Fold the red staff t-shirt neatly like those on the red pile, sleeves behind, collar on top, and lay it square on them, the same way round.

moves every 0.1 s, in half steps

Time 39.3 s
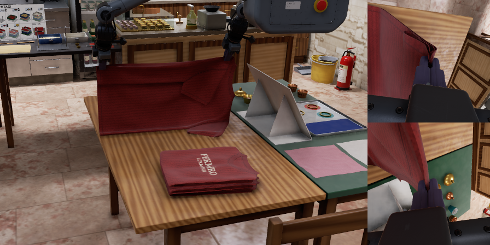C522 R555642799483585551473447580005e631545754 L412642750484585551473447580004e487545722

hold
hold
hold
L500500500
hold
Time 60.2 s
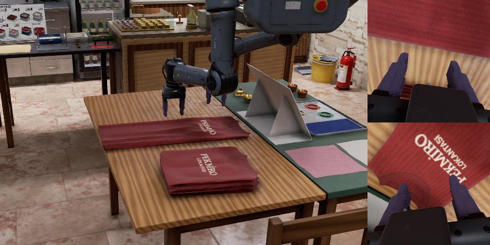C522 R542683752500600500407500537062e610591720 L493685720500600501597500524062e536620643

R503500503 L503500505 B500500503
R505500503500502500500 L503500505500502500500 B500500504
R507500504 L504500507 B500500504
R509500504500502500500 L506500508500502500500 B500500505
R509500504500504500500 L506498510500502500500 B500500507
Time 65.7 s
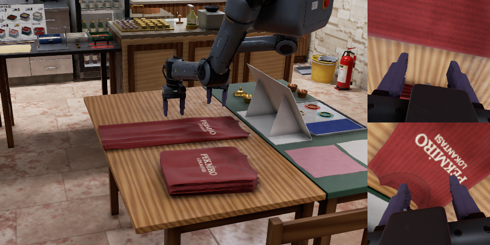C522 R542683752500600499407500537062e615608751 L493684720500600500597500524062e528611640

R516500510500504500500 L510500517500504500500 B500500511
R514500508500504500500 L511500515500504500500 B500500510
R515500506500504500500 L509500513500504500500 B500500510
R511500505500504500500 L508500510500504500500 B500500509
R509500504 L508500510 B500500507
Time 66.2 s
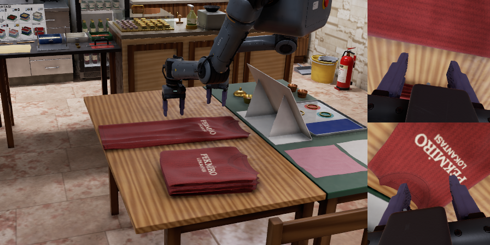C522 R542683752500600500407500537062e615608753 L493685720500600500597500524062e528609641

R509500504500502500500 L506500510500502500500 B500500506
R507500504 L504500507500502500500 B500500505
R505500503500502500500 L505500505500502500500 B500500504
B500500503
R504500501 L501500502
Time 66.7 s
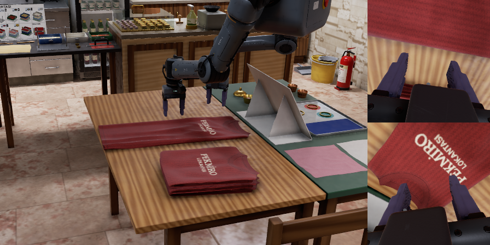C522 R542683752500600500407500537062e615607754 L493685720500600500597500524062e528608641

hold
hold
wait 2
R493498502500498500500 L500498500
R482498506500494500500 L502496501
R466494510500490500500e466484520 L502494501
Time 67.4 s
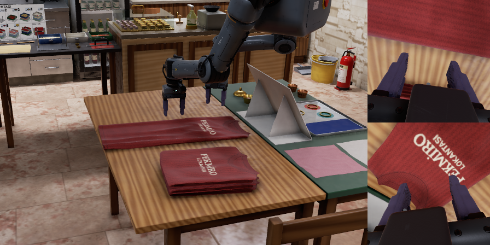C522 R540683753500600500406500535062e613607754 L493684721500600500597500524062e528609641

R453492515500486500500e451474531 L504492501
R436490523500480500500e435470527 L503490503
R426488524500476500500 L505488503
R421486525500476500500 L504486501
R422488523500476500500 L506486502
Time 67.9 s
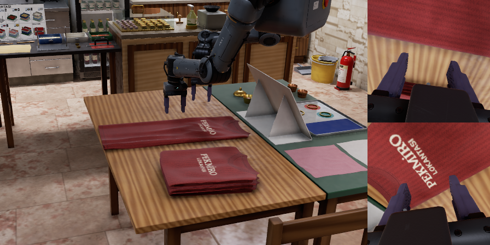C522 R525681758500600499402500519062e595599759 L494681721500600500597500524062e529609641

R424488524502476501500 L506486502
R423488526502476501500 L505486503
R423488526500476500500 L506488502
R421486525499476502500 L506488502
R424488524499476502500 L506488502
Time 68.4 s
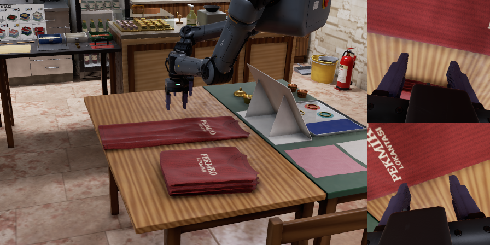C522 R501677765500600499400500493062e572588757 L496677722500600500597500524062e531610641

R429488525502478501500 L506488502500498500500
R438488523502482501500e417440454 L504488501
R452492517502486501500e433446454 L503492503
R475500508500490500500e462464472 L503496503
R486502505500494500500 L502496501
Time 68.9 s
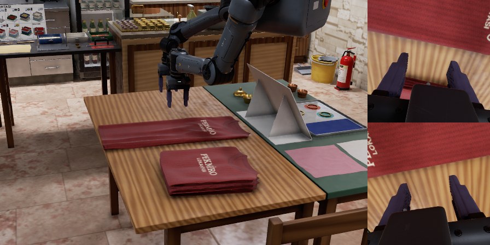C522 R486674770500600499403499477062e551572746 L497675722500600500597500525062e532610641

hold
hold
R498500501502500501500
hold
R500500500
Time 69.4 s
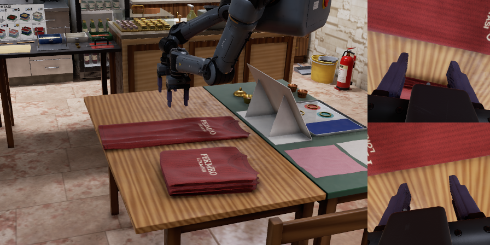C522 R485674771500600500403500475062e551572745 L497674722500600500597500525062e532610641

R504500501 L499500502 B500500501
R503500503 L501500502
hold
hold
hold
hold
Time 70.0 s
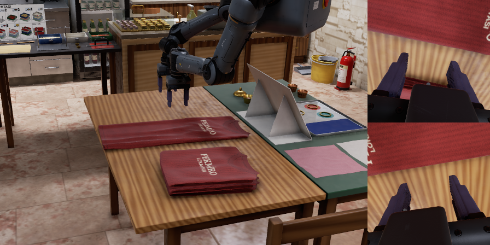C522 R485674771500600500403500476062e551572745 L497674722500600500597500525062e532610641

R500504500 L500504500
R500516500e500516500 L500516500e500516500
R500528500e500530500 L500528500e500532500
R500538500e500540500 L501538498e500540500
R498546499e501544498 L500546500e498540499
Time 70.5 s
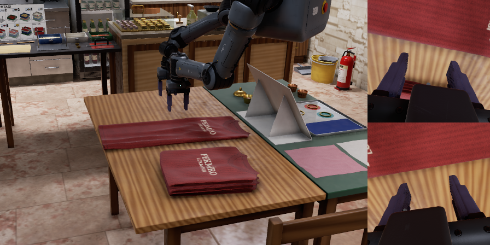C522 R485680771500600500403500476062e551578745 L497680722500600500597500525062e532615641

R500554500e503548497 L500552500e498540499
R500548500e502544499 L500546500e500538500
R500538500e500538500 L500538500e500538500
R498534501e498536499 L499536502e500540500
R499538502e500538500 L500538500e500540500
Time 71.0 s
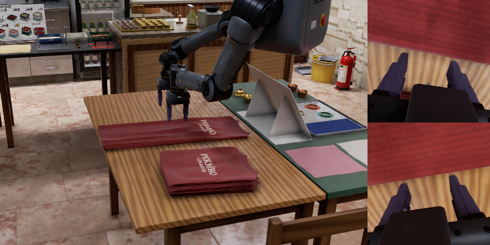C522 R485693771500600500403500475062e551590745 L497693722500600500597500525062e532626641

R502540501e500540500 L500540500e500540500
R501540498e500540500 L500540500e500540500
R498538499e500540500 L500538500e500540500
R500540500e500540500 L500538500e500540500
R502540501e500540500 L500540500e500540500
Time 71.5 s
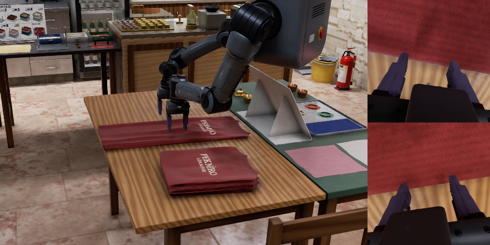C522 R485703771500600500403500475062e551601745 L497703722500600500597500525062e532638641

R500538500e500540500 L500540500e500540500
R498538501e500540500 L500540500e500540500
R500536500e498536501 L500534500e502540501
R501526498e498530501 L500524500e504538499
R499510502 Le504522499
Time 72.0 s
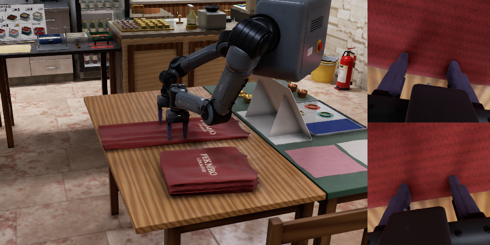C522 R485714770500600500403500475062e551611745 L497714722500600500597500525062e532649641

R499502502
R500500500
hold
hold
L500502500
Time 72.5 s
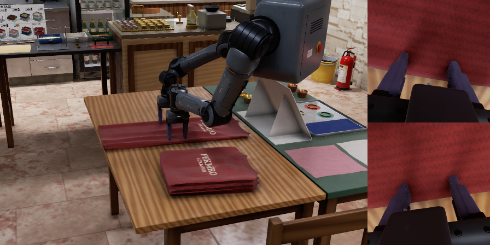C522 R485714771500600500403500476062e551612745 L497714722500600500597500525062e532649641

R500506500 L500506500
R500512500 L500512500
R500516500 L500516500
R500516500 L500516500
R500512500 L500512500
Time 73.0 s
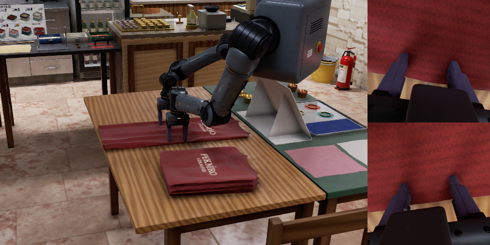C522 R485717771500600500403500475062e552613745 L497717722500600500597500525062e532649641

R500510500 L501510498
L501510498
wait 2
R502506499
L503508497
hold
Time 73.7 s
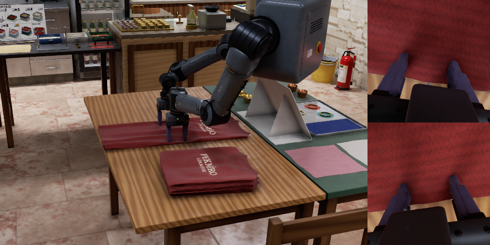C522 R485717771500600500403500475062e552614745 L497717723500600500597500525062e531649641

L501506498
hold
L503508497
hold
R504506499
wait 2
R502506499500500500490 L501508498500500500490
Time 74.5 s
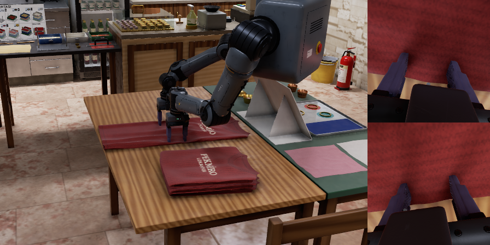C522 R485717771500600500403500475062e552614745 L497717723500600500597500525062e531649641

R502506499500500500490 L501508498500500500490
R504506499500500500490 L503508497500500500490
hold
R504506499500500500490 L501508496500500500490
R505506497500500500490 L503508497500500500490
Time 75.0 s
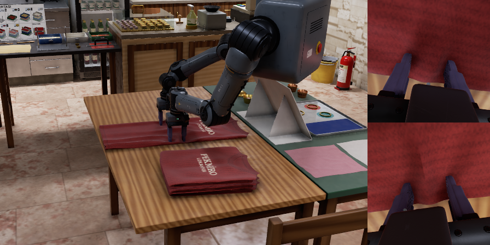C522 R485717771500600500403500475052e552614745 L497717723500600500597500524052e531649641

R502506499500500500490 L503508497500500500490
R502506499500502500490 L503510497500500500490
R505506497500502500490 L503510497500498500490
R505506497500500500490 L501508496498498499490
R504506499500500500490 L503508495498500499490
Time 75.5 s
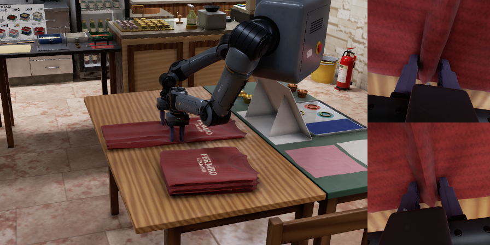C522 R484717771500600500403500476033e552614745 L497717723500600500597500525033e531649641

R504508499500500500490 L503510495500500500490
R505508497500500500490 L503510495500500500490
R505508497500500500490 L503510495501500498490
R505508497498500499490 L503510495501500498490
R507508498498500499493 L503510495498500499493
